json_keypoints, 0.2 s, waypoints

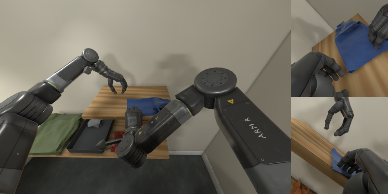R 424 75 319, 62 6 -79, 78 7 62, 64, tips 15 8 124, 21 87 125, 4 87 125, -12 86 122, -27 88 109. L 571 160 397, 1 -5 -100, -10 99 -5, 27, tips 15 -26 124, 21 -67 125, 4 -68 125, -13 -69 121, -28 -71 109. Base. Head 0 35. Camera 81 2 707, 81 0 -58, 0 -100 0
{"right": {"points": [349.8, 68.0, 413.2, 390.9, 72.2, 293.1, 456.3, 78.0, 344.7], "thumb": [14.8, 8.2, 124.5], "index": [20.9, 86.7, 124.8], "middle": [4.0, 86.8, 125.1], "ring": [-12.3, 85.6, 121.6], "little": [-27.4, 87.6, 109.1]}, "left": {"points": [569.8, 166.2, 517.3, 568.3, 183.5, 396.3, 573.1, 137.1, 398.6], "thumb": [14.9, -25.7, 124.1], "index": [21.1, -67.2, 125.0], "middle": [3.8, -67.6, 125.0], "ring": [-12.6, -68.6, 121.2], "little": [-27.5, -70.6, 109.1]}, "base": [0.0, 0.0, 0.000], "head": [0.001, 0.618]}

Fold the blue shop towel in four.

{"right": {"points": [346.1, 67.8, 410.5, 387.4, 71.9, 290.8, 451.4, 77.6, 340.7], "thumb": [14.7, 8.9, 124.4], "index": [20.8, 84.5, 125.6], "middle": [4.0, 85.6, 125.2], "little": [-28.0, 87.5, 109.4]}, "left": {"points": [569.6, 166.0, 517.5, 568.2, 183.3, 396.5, 573.0, 137.1, 398.8], "thumb": [15.2, -26.0, 123.8], "index": [21.2, -67.4, 125.1], "middle": [3.8, -67.7, 125.1], "ring": [-12.6, -69.1, 121.3], "little": [-27.4, -71.0, 109.1]}, "base": [0.0, -0.2, 0.000]}
